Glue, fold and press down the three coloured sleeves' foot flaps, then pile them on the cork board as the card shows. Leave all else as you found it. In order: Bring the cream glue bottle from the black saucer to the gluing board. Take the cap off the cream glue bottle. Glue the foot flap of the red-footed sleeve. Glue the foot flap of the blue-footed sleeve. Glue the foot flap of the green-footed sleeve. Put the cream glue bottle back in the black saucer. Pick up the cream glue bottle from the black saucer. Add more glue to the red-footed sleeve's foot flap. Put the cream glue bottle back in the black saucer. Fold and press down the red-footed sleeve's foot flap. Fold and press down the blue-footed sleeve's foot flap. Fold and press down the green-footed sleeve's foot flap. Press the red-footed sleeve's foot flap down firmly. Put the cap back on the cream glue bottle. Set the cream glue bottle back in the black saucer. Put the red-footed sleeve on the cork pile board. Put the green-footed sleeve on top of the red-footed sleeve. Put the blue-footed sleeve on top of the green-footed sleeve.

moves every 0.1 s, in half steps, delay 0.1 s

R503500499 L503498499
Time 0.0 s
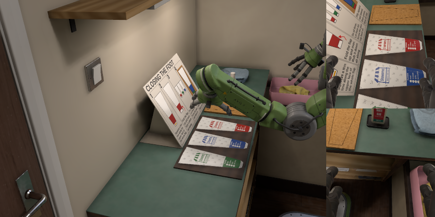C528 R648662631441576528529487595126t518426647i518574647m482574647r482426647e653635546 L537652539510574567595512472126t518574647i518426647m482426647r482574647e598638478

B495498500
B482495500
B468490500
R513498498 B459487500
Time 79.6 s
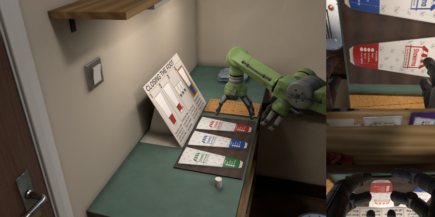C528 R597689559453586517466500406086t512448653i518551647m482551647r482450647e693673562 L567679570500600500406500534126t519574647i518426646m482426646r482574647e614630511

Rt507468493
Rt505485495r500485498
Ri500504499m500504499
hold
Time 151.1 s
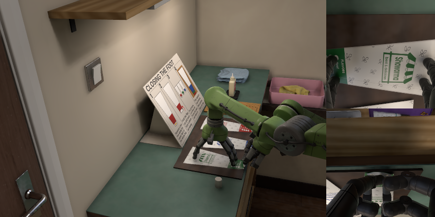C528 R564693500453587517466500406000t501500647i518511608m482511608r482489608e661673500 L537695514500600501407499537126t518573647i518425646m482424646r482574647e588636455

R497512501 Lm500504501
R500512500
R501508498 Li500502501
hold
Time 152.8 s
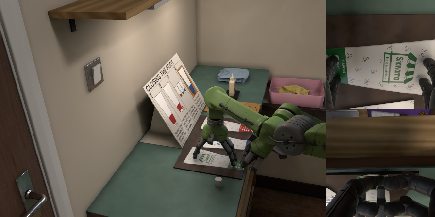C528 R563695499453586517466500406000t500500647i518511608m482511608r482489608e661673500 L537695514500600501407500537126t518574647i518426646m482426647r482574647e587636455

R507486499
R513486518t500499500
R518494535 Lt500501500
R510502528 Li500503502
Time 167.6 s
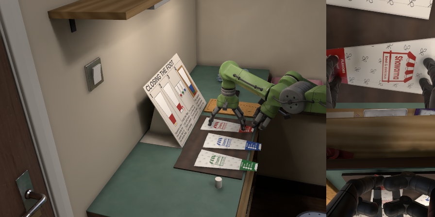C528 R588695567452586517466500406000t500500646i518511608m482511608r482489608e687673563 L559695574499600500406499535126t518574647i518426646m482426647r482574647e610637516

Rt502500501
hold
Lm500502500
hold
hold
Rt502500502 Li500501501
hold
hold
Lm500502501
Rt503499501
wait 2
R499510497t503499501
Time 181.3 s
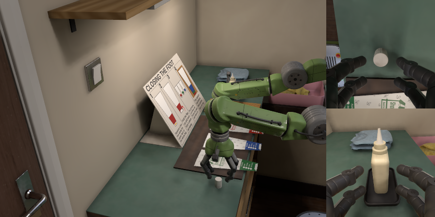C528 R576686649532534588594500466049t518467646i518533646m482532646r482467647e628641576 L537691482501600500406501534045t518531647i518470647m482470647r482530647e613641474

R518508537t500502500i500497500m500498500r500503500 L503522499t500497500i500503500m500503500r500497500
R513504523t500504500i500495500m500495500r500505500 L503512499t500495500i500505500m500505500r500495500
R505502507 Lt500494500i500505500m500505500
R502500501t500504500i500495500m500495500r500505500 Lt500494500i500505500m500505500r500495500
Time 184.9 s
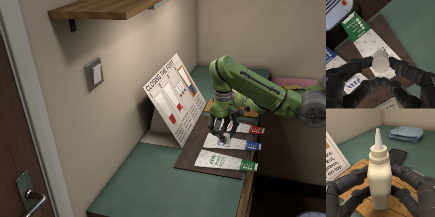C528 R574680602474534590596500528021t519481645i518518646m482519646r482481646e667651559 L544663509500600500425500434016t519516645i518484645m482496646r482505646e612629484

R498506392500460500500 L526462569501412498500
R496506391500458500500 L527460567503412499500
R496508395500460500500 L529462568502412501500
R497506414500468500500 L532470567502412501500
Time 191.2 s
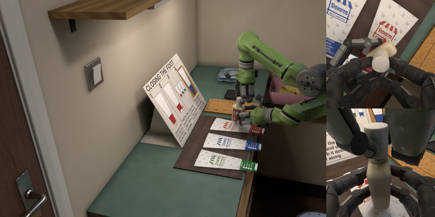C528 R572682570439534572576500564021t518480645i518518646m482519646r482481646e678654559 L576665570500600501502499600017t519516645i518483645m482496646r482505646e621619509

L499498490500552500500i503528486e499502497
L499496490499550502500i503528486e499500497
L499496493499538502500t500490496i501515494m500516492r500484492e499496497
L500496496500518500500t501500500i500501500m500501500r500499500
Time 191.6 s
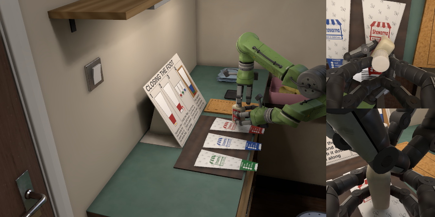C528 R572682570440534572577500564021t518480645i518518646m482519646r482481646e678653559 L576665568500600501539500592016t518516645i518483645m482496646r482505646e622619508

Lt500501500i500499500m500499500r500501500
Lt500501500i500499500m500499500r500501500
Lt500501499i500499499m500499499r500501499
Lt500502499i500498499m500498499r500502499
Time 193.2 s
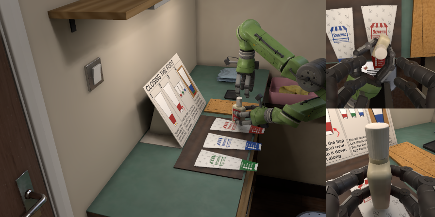C528 R572682570439534572576500564021t519481645i518518646m482519646r482481646e678654560 L576653568500600501543500590045t519531646i518470647m482469647r482530647e620614509

R503498520500508500500 L493498487502482501500t500503500i500497500m500497500r500503500
R506498544500516500500 L484496471504460502500t500508500i500491500m500492500r500509500
R506496567500526500500 L475496454505438503500t500513500i500486500m500486500r500514500
R506494585500534500500 L467496443507422504500t500516500i500483500m500483500r500517500
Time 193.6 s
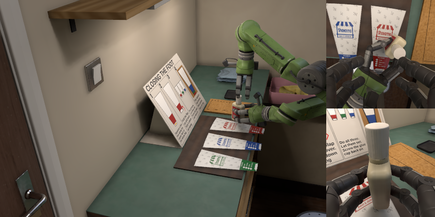C528 R573682582451534580585500552021t519481645i518518646m482519646r482481646e676654559 L571652561497600504509497600065t519541646i518460647m482460647r482540647e620616506

R505494594500536500500 L462496440508414502500t500517500i500482500m500482500r500518500
R508496598500536500500 L458496438511414501500t500518500i500481500m500482500r500518500
R508496598500536500500 L457494438512414500500t500515500i500481499m500482499r500518499
R508494598502536501500 L457494438510414499500t500517500i500482499m500482499r500518499
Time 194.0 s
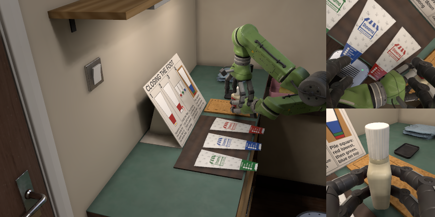C528 R575681601471535589595500531021t519481645i518518646m482519646r482481646e668653560 L563651549494599509452489587105t519560647i518440647m482440647r482560647e619623498

R506494597502536501500 L454492438511414497500t500513500i500486499m500486499r500514499
R505494599500538500500 L450492436514418496500i500492500
R507494600500536500500 L449488431513432498500t500504500m500497500r500503500
R508494598500536500500 L446482427512450500500t500501500
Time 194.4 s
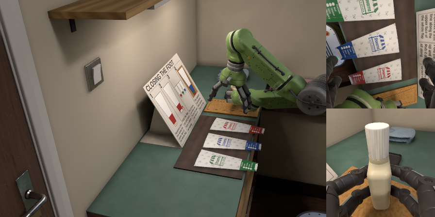C528 R576681624497534594600500503021t519481645i518518646m482519646r482481646e655651563 L551649535490599513411485543126t519574647i518426646m482426646r482574646e615627492

R508494598499536502500e458490518 L444474424510472503500e476486469
R505494599499536502500 L441470420506492506500
R505496599500538500500 L441468420506500506500
R504498593500534500500 L438466418505500507500
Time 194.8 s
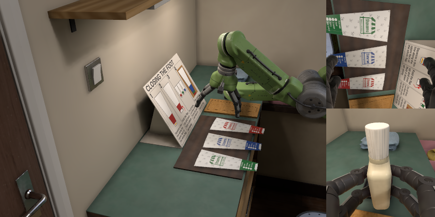C528 R578680646523534591597500475021t519481645i518518646m482519646r482481646e638646572 L538643518485597519407480531126t519574647i518426646m482426646r482574646e609623485

R504514559500520500500 L439468419505500507500e465474467
R504524525499508502500 L442466418506498506500e465470465
R504526505499502502500 L443466416508498507500e463468464
R503520499 L440466417507500508500e459470462
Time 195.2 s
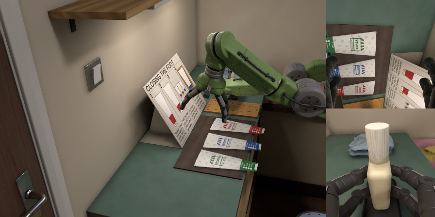C528 R579685654533534588594500465021t519481645i518518646m482519646r482481646e631643578 L524636500481595523408475529126t519574647i518426646m482426646r482574646e601617477

R501510498 L439466419507498508500
R501508498 L442470423508498507500
L455474437506500506500
Rt500516493i500477490m500476489r500524490 L468480455502500505500
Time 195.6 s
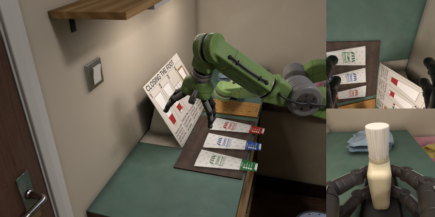C528 R579687654532534588594500466021t519481645i518518646m482519646r482481646e630644578 L511630484478593528409470527126t519574647i518426646m482426646r482574646e592610468

Rt500506498i500492497m500491497r500509497 L485488478500498504500
Rt500499500i500501500m500501500r500499500
Rt500499500i500501500m500501500r500499500 L504498500
Rt500498500i500501500m500501500r500499500
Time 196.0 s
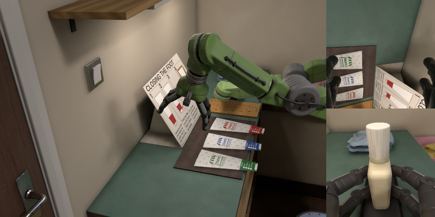C528 R579687654532534588594500466026t519479646i518521646m482521646r482479646e630644578 L509629481476593528409468527126t519574647i518426646m482426646r482574646e591610467

Rt500498500i500501500m500501500r500498500
Rt500494500i500507500m500506500r500494500
Rt500489500i500512500m500512500r500488500
Rt500492501r500490500
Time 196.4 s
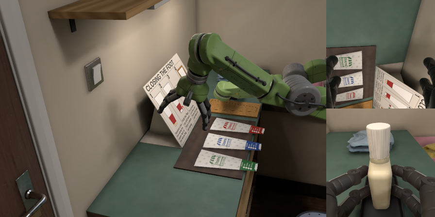C528 R579687654532534588594500466042t519470646i518529647m482529646r482471646e630644578 L509629481476593528409468526126t519574647i518426646m482426646r482574646e591610467

Rt500495501m500507500
hold
hold
R500498496
R490492467
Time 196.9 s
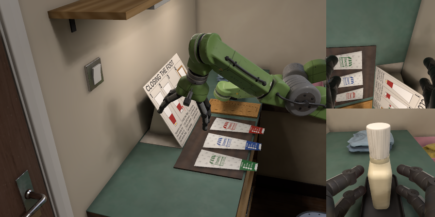C528 R579687654532534588594500466049t519467647i518533646m482533646r482467646e630644578 L509629481476593528409468527126t519574647i518426646m482426646r482574646e591610467

R480482437t500503500i500497500m500498500r500503500
R475468420t500509500i500492500m500492500r500508500
R475458425t500502500i500498500m500499500r500501500
R486470454t500507498i500490498m500489498r500510498
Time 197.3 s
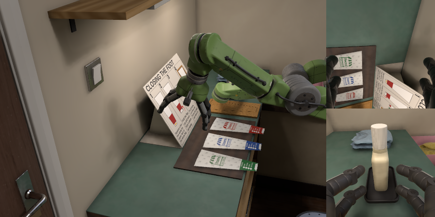C528 R574682640532534588594500466040t519473647i518529647m482529646r482471646e628641571 L509629481476593528409468527126t519574647i518426646m482426646r482574646e591610467

R497488485t500503500i500498500m500498500r500502500
Rt500505500i500496500m500496500r500504500
Ri500497501m500497501r500503501
Rt500508498i500488497m500488497r500512497
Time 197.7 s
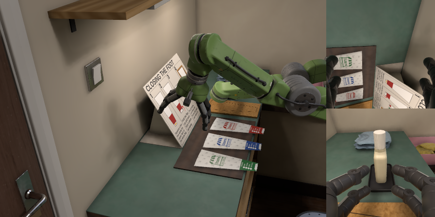C528 R572680636532534588594500466031t519477646i518525646m482525646r482475646e627640570 L509629481476593528409468527126t519574647i518426646m482426646r482574646e591610467

Rt500501500i500499500m500499500r500501500
Rt500503499i500496499m500496499r500504499
Rt500497501i500504502m500504502r500496502 L504498502
hold
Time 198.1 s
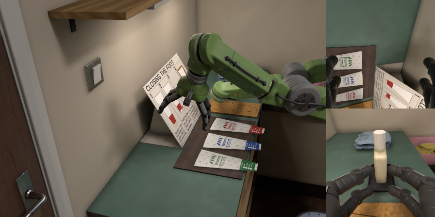C528 R572680636532534588594500466024t519480646i518520646m482520646r482480646e627640570 L509629481476593528409468526126t519574647i518426646m482426646r482574646e591610467

hold
hold
B496500500
L504498500 B486500500
B473499500
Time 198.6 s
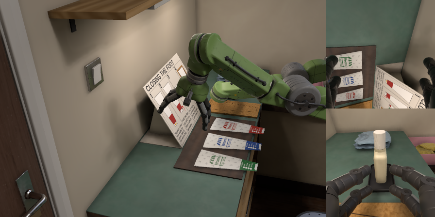C528 R573680636532534588594500466027t519479646i518522647m482522647r482478647e630640570 L509629481476593528409468527126t519574647i518426646m482426646r482574646e593610466

B459499500
B449499500
B443498500
B441498500
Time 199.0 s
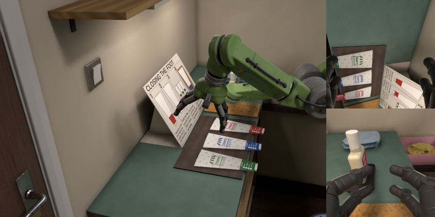C528 R592680630532534588594500466027t519479646i518522647m482522647r482478647e650640563 L528629475476593528409468526126t519574647i518426646m482426646r482574646e614610459

B443498500
B450498500
B460499500
B472500500
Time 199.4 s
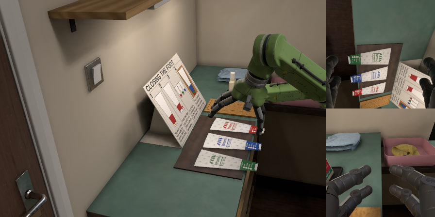C528 R615679622532534588594500466027t519479646i518522647m482522647r482478647e670640556 L551628467476593528409468526126t519574647i518426646m482426646r482574646e634610453

B486500500
hold
hold
hold
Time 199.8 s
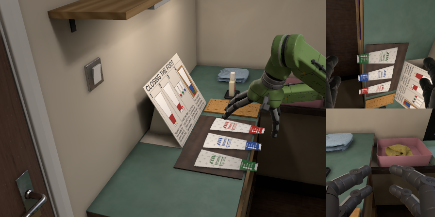C528 R619680621532534588594500466027t519479646i518522647m482522647r482478647e674640555 L556629465476593528409468526126t519574647i518426646m482426646r482574646e637610451

hold
hold
hold
hold
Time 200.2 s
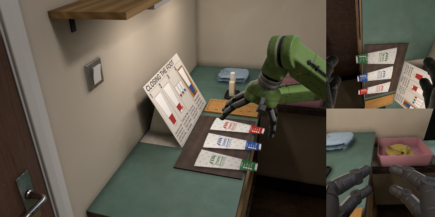C528 R619680621532534588594500466027t519479646i518522647m482522647r482478647e674640555 L556629466476593528409468527126t519574647i518426646m482426646r482574646e638610451

hold
hold
hold
R504496502
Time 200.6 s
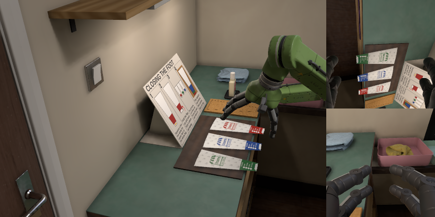C528 R619680621532534588594500466027t519479646i518522647m482522647r482478647e674640555 L555629466476593528409468527126t519574647i518426646m482426646r482574646e637610451

R499490502505496503500
R490480506513492505500
R482470508519486506500
R475458509525480509500
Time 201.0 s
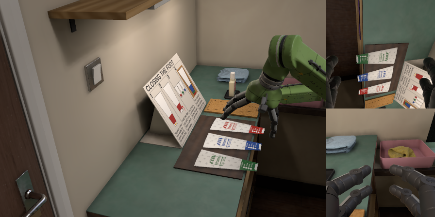C528 R617677622527529592595504470027t519479646i518522647m482522647r482478647e675641554 L556629466476593528409468526126t519574647i518426646m482426646r482574646e638610451

R470446509532476508500
R463432505539470508500
R459426500545464506500
R456424489550460500500
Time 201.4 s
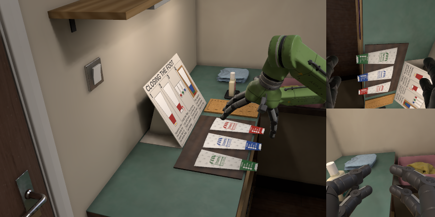C528 R607661623503502600599516497027t519479646i518522647m482522647r482478647e681646552 L556629466476593528409468527126t519574647i518426646m482426646r482574646e637610451

R450422475556456494500
R444428456559450489500
R443438433560446483500
R441454408561444476500e550540496 Le497498501
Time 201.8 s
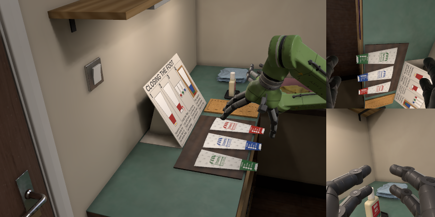C528 R594645613467463587593501536027t519478646i518522647m482522647r482478647e690653551 L556629466476593528409468527126t519574647i518426646m482426646r482574646e637610451

R439472382559442471500
R439492357557440467500
R444508340551440464500
R456528330547442460500
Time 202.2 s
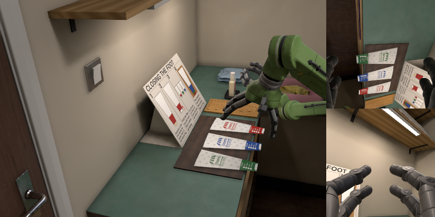C528 R580641587431448550571466562027t519478646i518522647m482522647r482478647e701659549 L556629466476593528409468526126t519574647i518426646m482426646r482574646e638610451

R470546333543446455500
R488564347542454452500
R504580372539464449500
R518590400538476448500
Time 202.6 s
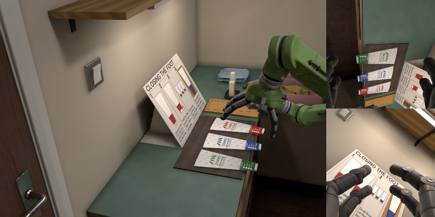C528 R574653551406468506529428563027t519478646i518522647m482522647r482478647e711660547 L556629466476593528409468526126t519574647i518426646m482426646r482574646e638610451

R531590430539486450500
R539584458538496452500
R545574484535506457500
R550560505532516463500
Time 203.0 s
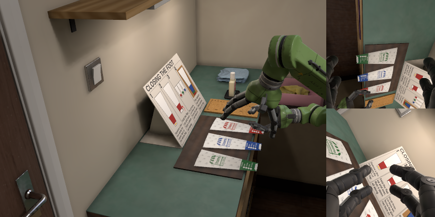C528 R581673538400505495493409541027t519478646i518522647m482522647r482478647e721664546 L556629466476593528409468527126t519574647i518426646m482426646r482574646e637610451

R551544528531522469500
R550530539528522474500
R549516543524522481500
R546504546523524487500
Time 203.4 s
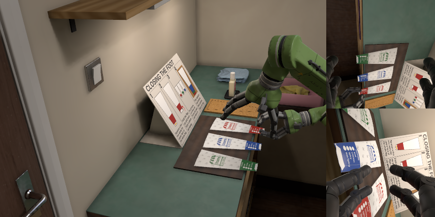C528 R592683545404525514478405523027t519478646i518522647m482522647r482478647e729665547 L556629466476593528409468526126t519574647i518426646m482426646r482574646e637610451

R542496544519524490500
R536492538515520493500
R529490530514516496500
R521490520510512499500
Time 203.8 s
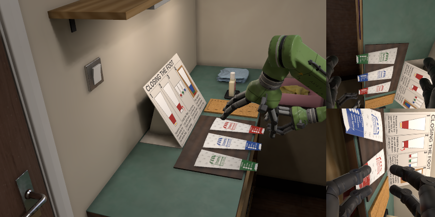C528 R600682554410528533475404513027t519478646i518522647m482522647r482478647e733665548 L556629466476593528409468526126t519574647i518426646m482426646r482574646e637610451

R514494512504508500500
hold
hold
R502516501502500501500t500501500i500499500m500498500r500501500
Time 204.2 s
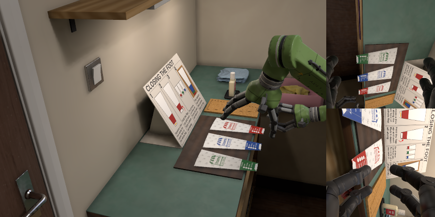C528 R603681556411527538475404511027t519478646i518522647m482522647r482478647e734665548 L556629466476593528409468526126t519574647i518426646m482426646r482574646e637610451

R502534501504500505500t500503500i500495499m500495499r500505499
R501550498504498509500t500501500i500499500m500499500r500501500
R500562500505498512500
R495556502503498511500
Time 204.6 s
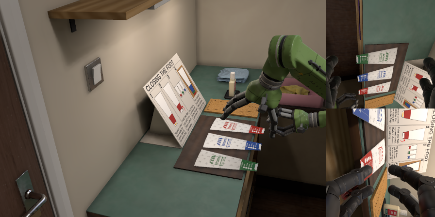C528 R602690556410522538479403508023t519480646i518520646m482520646r482480646e734669548 L556629466476593528409468526126t519574647i518426646m482426646r482574646e637610451

R484540505502498508500
R476522510
R473508512
R475502512
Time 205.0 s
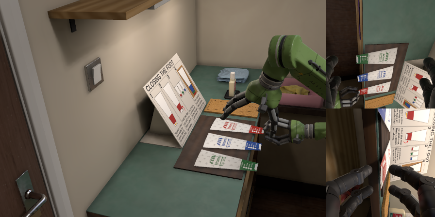C528 R597697558409517538484401506024t519480646i518520647m482521647r482479647e729671547 L556629466476593528409468526126t519574647i518426646m482426646r482574646e637610451

R484500509
hold
R501498503
hold
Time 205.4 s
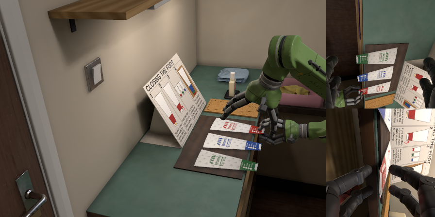C528 R595698559409517537484402506024t519480646i518521647m482521647r482479647e727670546 L556629466476593528409468526126t519574647i518426646m482426646r482574646e637610451

Rt500502500i500497500m500497500r500503500
Rt500505500i500495500m500495500r500505500
Ri500495500m500495500r500505500
Rt500505500i500495500m500495500r500505500
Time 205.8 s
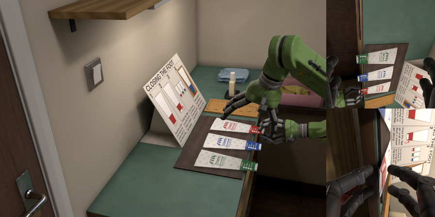C528 R595698559409517537484402506016t519484646i518516647m482516647r482484647e727670546 L556629466476593528409468526126t519574647i518426646m482426646r482574646e637610451

Rt500505500i500495500m500495500r500505500
Ri500495500m500495500r500505500
Rt500505500i500495500m500495500r500505500
Rt500504500i500494500m500495500r500505500
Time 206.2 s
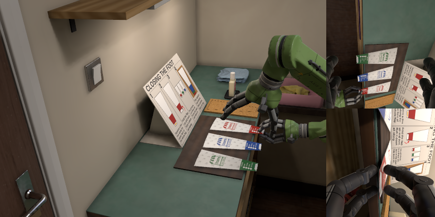C528 R595698559409517537484402506004t519490646i518510647m482511647r482489647e727670546 L556629466476593528409468526126t519574647i518426646m482426646r482574646e637610451

Rt500505500i500494500m500495500r500505500
Rt500505500i500494500m500495500r500506500
Rt500505500i500494500m500494500r500506500
R500492500t500506500i500492499m500494500r500506500
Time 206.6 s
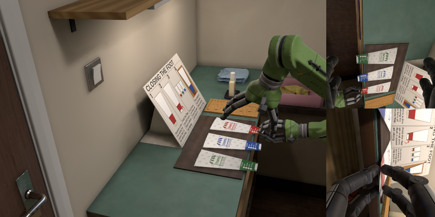C528 R595698559409517537484402506000t519493648i518508648m482508648r482493648e727670546 L556629466476593528409468526126t519574647i518426646m482426646r482574646e637610451

R500482500t500507499m500492499r500507499
R500470500499500497500t500507497i500490496m500491496r500509496
R499462502t500509496i500487495m500488495r500512495
R498450504499500497500
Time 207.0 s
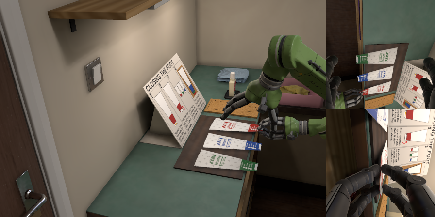C528 R594692559409519537482402507000t519493648i518508649m482508649r482493649e727669546 L556629466476593528409468526126t519574647i518426646m482426646r482574646e637610451

R493436505
R484432509499502497500
R474432513
R465432515498500499500
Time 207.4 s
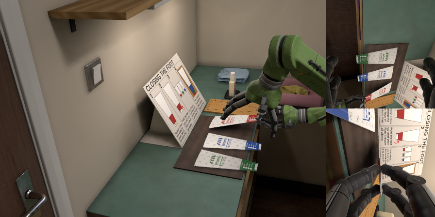C528 R590678561410521538481402507000t519493648i518507649m482508649r482493649e724666546 L556629466476593528409468526126t519574647i518426646m482426646r482574646e637610451

R462436516
R474450513
R489464508
R498482504
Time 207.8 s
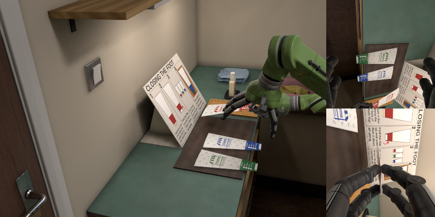C528 R584667564410521538480402508000t519493648i518507649m482508649r482493649e717663546 L556629466476593528409468526126t519574647i518426646m482426646r482574646e637610451

R502494501
hold
hold
hold
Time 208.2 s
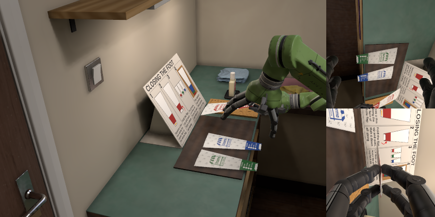C528 R584666564410521538480402508000t519493648i518507649m482508649r482493649e717662546 L556629466476593528409468526126t519574647i518426646m482426646r482574646e637610451

hold
R495502518500498500500
R487508536500496500500
R482512554499494502500
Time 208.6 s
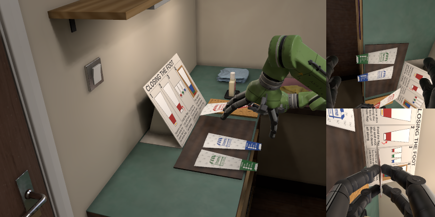C528 R581668569409521536480402507000t519493648i518507649m482508649r482493649e716662547 L556629466476593528409468526126t519574647i518426646m482426646r482574646e637610451

R481514567499494502500
R498508574
R520502577502498501500
R537496575
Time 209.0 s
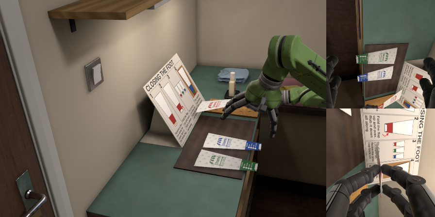C528 R581670583408521533480402507000t519493648i518507649m482508649r482493649e715661550 L555629466476593528409468527126t519574647i518426646m482426646r482574646e638610451

R544492574
R544492574
R544494574
R543498571
